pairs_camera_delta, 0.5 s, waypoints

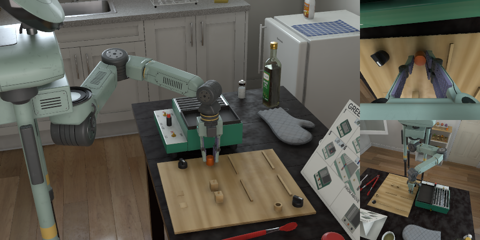R 107 127 1713, 4 89 45, 99 -9 9, 27. Base. Camera 939, -4 -89 -45

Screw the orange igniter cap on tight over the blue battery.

position x=-47 y=-134 z=-20 rotation rx=-0.7 ry=-15.8 rz=-7.8 grip=-27 | base forward=+0 left=+0 turn_left=+0.0
